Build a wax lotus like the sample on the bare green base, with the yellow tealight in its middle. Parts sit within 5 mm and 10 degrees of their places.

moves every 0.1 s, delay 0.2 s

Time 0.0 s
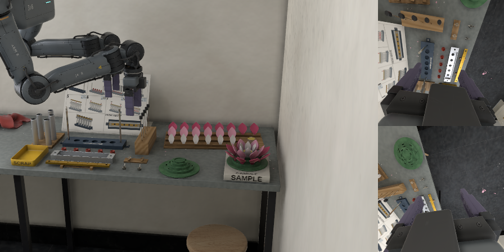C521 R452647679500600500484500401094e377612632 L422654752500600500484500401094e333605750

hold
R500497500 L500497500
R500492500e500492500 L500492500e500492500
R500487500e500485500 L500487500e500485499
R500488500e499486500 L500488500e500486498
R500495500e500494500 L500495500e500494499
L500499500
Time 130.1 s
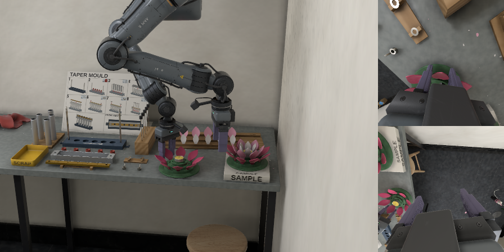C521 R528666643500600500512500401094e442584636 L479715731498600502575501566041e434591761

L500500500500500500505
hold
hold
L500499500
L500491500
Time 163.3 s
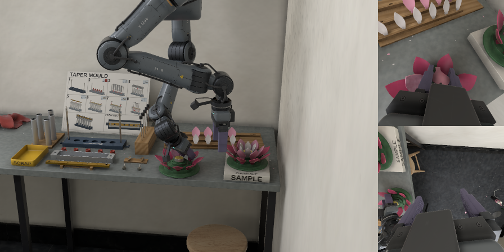C521 R528666643500600500512500401094e442584636 L503713728543573554577502436037e494610757

L500492501506500498500
L500493500511500495500
L500493500513501494500
L502494502513501494500
L502496502508500496500
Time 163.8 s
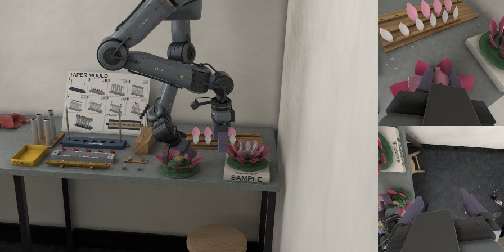C521 R528666643500600500512500401094e442584636 L504709728547562563576507436037e492610749

hold
hold
L500500500
hold
hold
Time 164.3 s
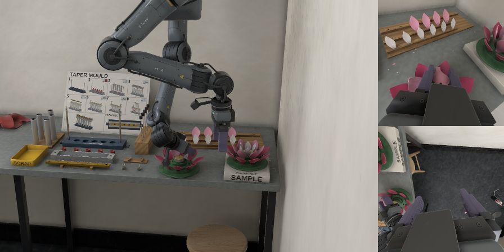C521 R528666643500600500512500401094e442584636 L504708729549556567577508436037e490609745

L500494500501500500500
L500486500
L501476500e530502519
L501469501499500501500e540500524
L503471503493500505500e544497531
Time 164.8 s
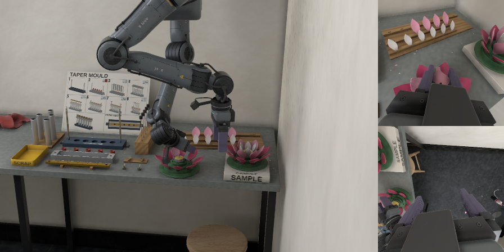C521 R528666643500600500512500401094e442584636 L504702728549556567577509436037e497609749

L504476505487500509500e543494539
L504479506483500514500
L502482503476499519500
L500484499473499520500e502488576
L501488498478500516500
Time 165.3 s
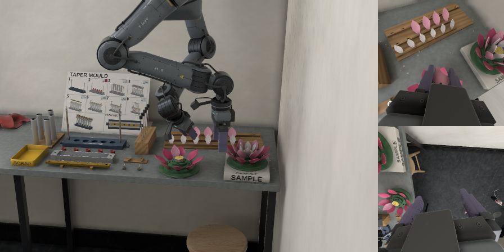C521 R528666643500600500512500401094e442584636 L505689730534581548575507434037e517605774

L500494497483500511500
L499496495486500509500
L500496496487500509500
L501496498487500508500
L500496499488500507500
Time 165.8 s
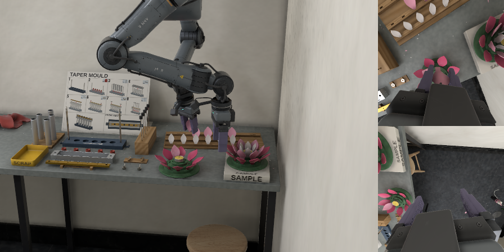C521 R528666643500600500512500401094e442584636 L505684728510598516574503433037e498602800

L500497499490500506500
L500497500491500506500
L500499502
L500500502498500501500
hold
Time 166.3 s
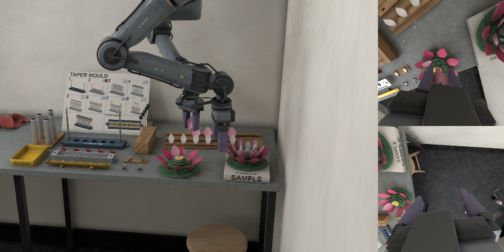C521 R528666643500600500512500401094e442584636 L504683727500600501574501433037e465598802

hold
hold
hold
hold
hold
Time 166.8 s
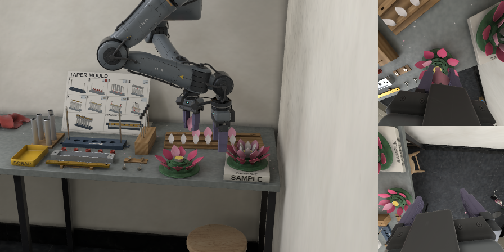C521 R528666643500600500512500401094e442584636 L505683728500600500574500433037e464598802

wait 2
L500491501
L501483500
L502482494
L504486488499500498500
L505493485495502494500
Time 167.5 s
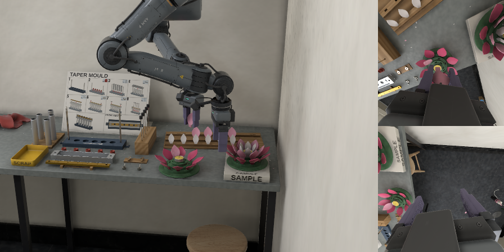C521 R528666643500600500512500401094e442584636 L505677727500600500574500433037e466597804

L506498487490503490500e517495515
L504499487487504488500e515492518
L505498488486504487500
L505498487486504486500
L505498487485505486500
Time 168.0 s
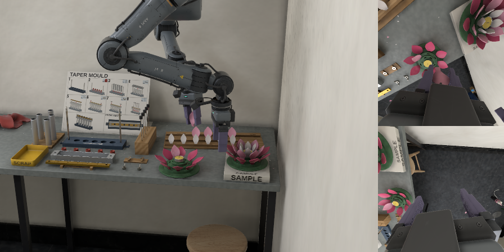C521 R528666643500600500512500401094e442584636 L508675719518597482568475431037e476595811

L505498488485505487500
L504497489485505487500
L503497489484504487500
L504497490484504487500
L503496491484505488500
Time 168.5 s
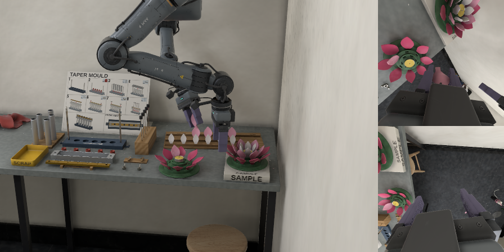C521 R528666643500600500512500401094e442584636 L511674712540578452549438439037e475591816

L503496490484505488500
L503496491484505488500
L502495492483505489500e506502499
L502495493483504489500e507504496
L502495493483504489500
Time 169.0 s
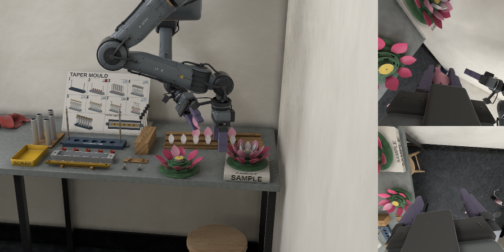C521 R528666643500600500512500401094e442584636 L513672708548553430529415456037e476590817

L501495493483505490500
L501495494483505490500
L501495495483504490500
L500495495483504491500
L500496496486504493500
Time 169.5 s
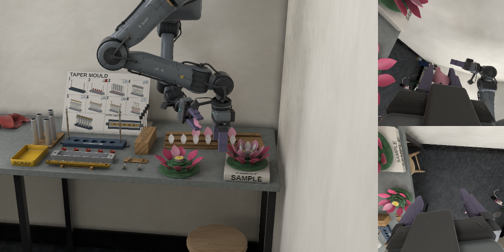C521 R528666643500600500512500401094e442584636 L513669704548514413507401488037e478595811

L501497498491503495500
L500498499495501497500
hold
hold
hold
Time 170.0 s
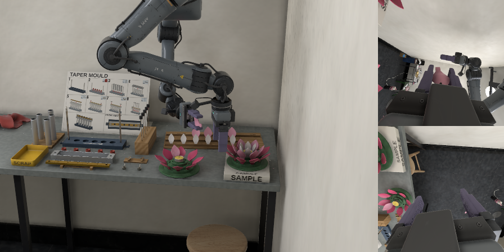C521 R528666643500600500512500401094e442584636 L513668703545500411500400500037e478599806

hold
hold
hold
L500500499
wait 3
R499500504500502500460
R498500510501505501460
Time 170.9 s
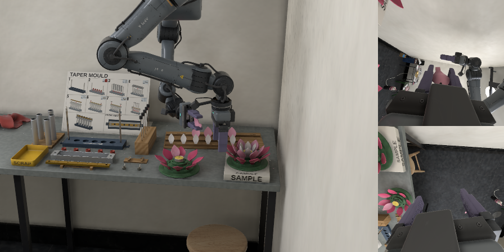C521 R528666643500600500512500401094e442584636 L513668703545500411500400500037e478599806

R496500519502509502460
R494500529502512503500
R493500532502514504460
R493500532503515504460
R492501535503515504460
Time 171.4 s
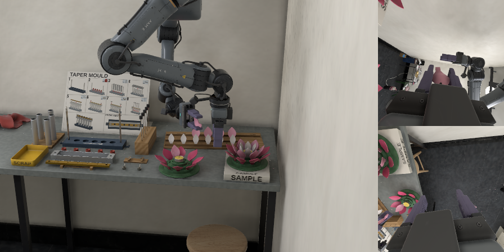C521 R526666654496600503493503400060e446586624 L513668703545500411500400500037e478599806

R492501534503514504461
R493500533503514504500
R493500535503515504500
R494500534502515503500
R494500533502515503500
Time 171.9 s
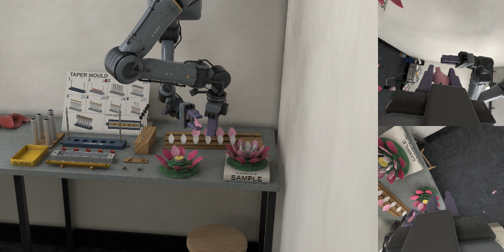C521 R521666675490599511462506408015e454591620 L513668703545500411500400500037e478599806

R493500533503515504500
R493500535503515504500
R494500534503515504500
R495500530503513503500
R495499523502510502500
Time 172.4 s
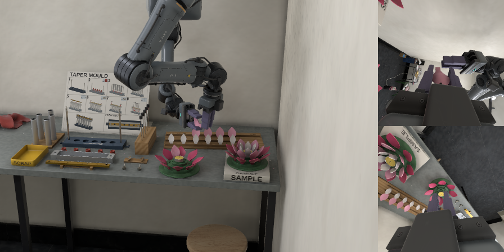C521 R518666693487597518437506423015e459597625 L513668703545500411500400500037e478599806

R497499514501506501500
R499500506
hold
R500500500
hold
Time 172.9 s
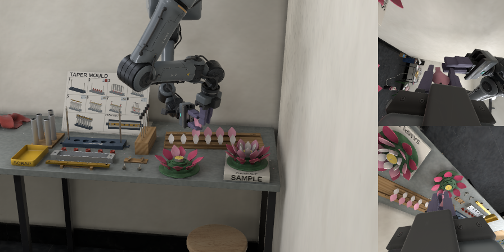C521 R517666699488597521431507428015e460598628 L513668703545500411500400500037e478599806

R500501500
R498505501500501501500
R495509502
R495511503
R497511502
R499508502
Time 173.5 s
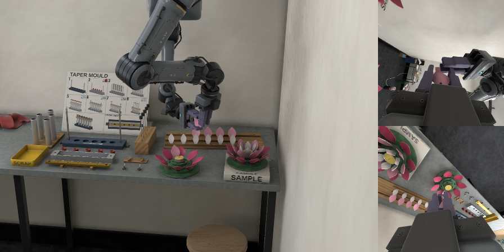C521 R515669700487597521431506428015e458597631 L513668703545500411500400500037e478599806

R499505501
hold
hold
hold
R501500500500500500485
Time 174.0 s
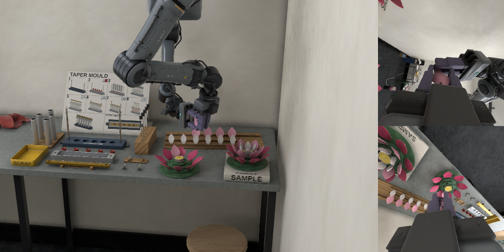C521 R515672700487597521431506428015e457596633 L513668703545500411500400500037e478599806

hold
R500500500
hold
hold
hold
hold
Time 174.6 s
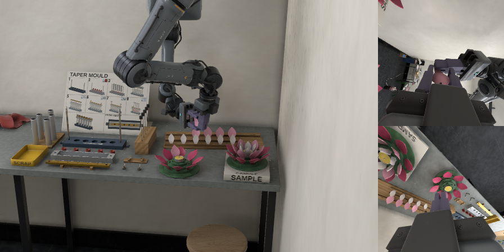C521 R515672700487597521431506428003e457596633 L513668703545500411499400500038e478599806

hold
hold
hold
L500500500500500500510
L500500500500500500509
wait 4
L499500503
L496500508
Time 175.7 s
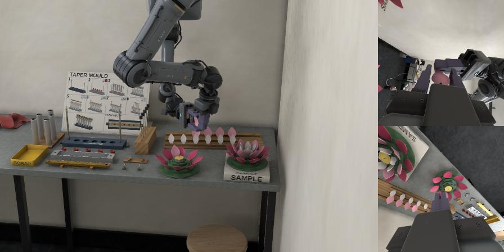C521 R515672700487597521431506428003e457596633 L513668703545500411499400500047e478599806

L493500514
L491500518
L491500518
L493500513
L496500508
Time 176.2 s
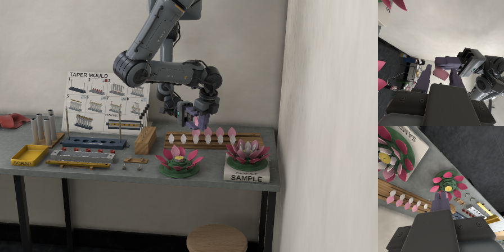C521 R515672700487597521431506428003e457596633 L510668709545500411500400500047e476596810

hold
hold
hold
R498500499499506501500
R495500498498513502500
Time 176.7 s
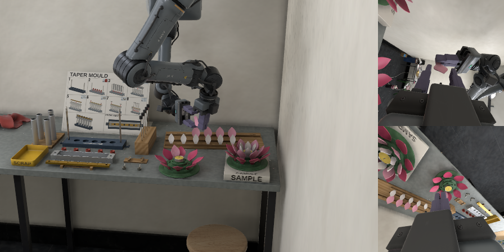C521 R515672700487597521431506428003e457596633 L509668712545500411499400500047e475595811

R493500497498517504500
R493500497498519504500
R493500498498518504500
R495500498498515503500
R497499499498509502500
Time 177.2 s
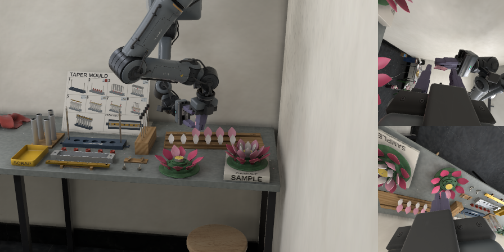C521 R511672699487597521411498455003e452593637 L508668712545500411499400500047e475595811

hold
hold
hold
L500498504506500504496
L500496508511500508500e509483526
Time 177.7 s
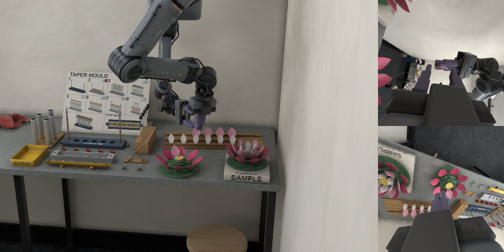C521 R511672699487597521409496460003e452593636 L508668712545500411499400500047e475595811

L499496512513500509500
L499496509513501508500
L499497505508501505500
hold
hold
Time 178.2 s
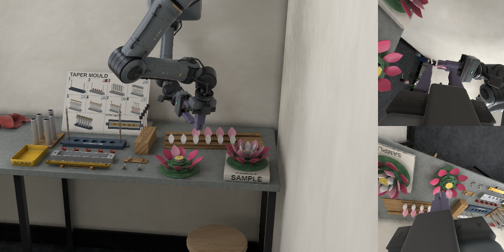C521 R511672699487597521409496459003e452594636 L508666717543524413513403479043e479586823

hold
hold
hold
L504502493
L507505486
L509505482499500500500
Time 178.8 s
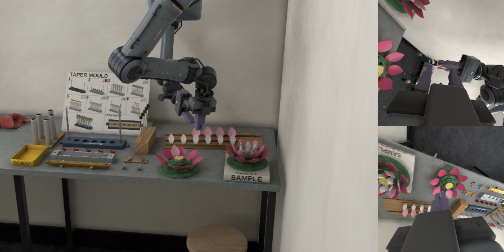C521 R511672699487597521409496459003e452594636 L509666716543524413513403480043e479587822

L508504484
L506503488
L504502492
L502501496
hold
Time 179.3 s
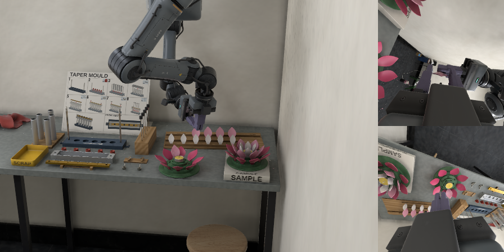C521 R511672699487597521409496459003e452594636 L513669708543523413513403480043e480591817

hold
L500500500500500500491
hold
hold
hold
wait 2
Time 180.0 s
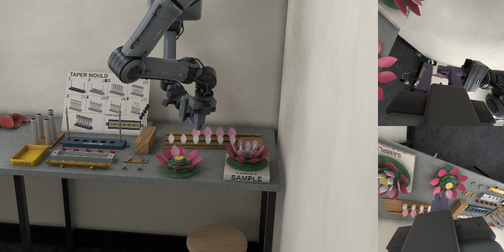C521 R511672699487597521409496459003e452594636 L513669708543523413513403480037e480592817

hold
hold
hold
hold
R500501500500500500512
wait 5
